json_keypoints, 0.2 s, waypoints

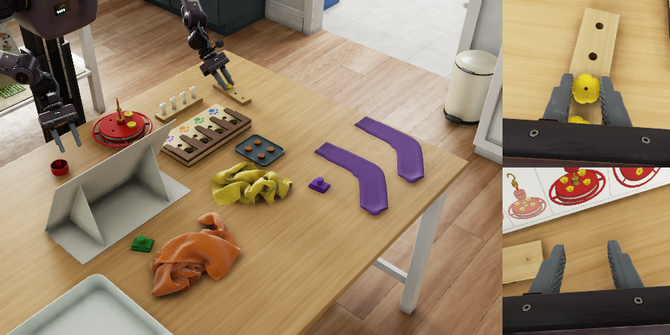R 535 -344 936, 68 -18 -71, -25 -97 0, 44. L 561 358 836, 71 1 -70, 1 -100 -1, 27. Base. Camera 1961 -1112 2112, -50 58 -64, 76 65 0
{"right": {"points": [453.5, -322.9, 1021.4, 543.5, -313.3, 936.4, 527.3, -375.0, 936.2]}, "left": {"points": [476.0, 356.5, 920.0, 561.7, 334.1, 835.6, 561.2, 381.5, 835.8]}, "base": [0.0, 0.0, 0.000]}

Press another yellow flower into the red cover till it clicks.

{"right": {"points": [453.5, -323.0, 1021.4, 543.5, -313.3, 936.4, 527.3, -375.0, 936.1]}, "left": {"points": [475.6, 356.8, 938.0, 561.2, 347.8, 853.7, 561.0, 368.3, 853.8]}, "base": [0.1, -0.2, 0.000]}
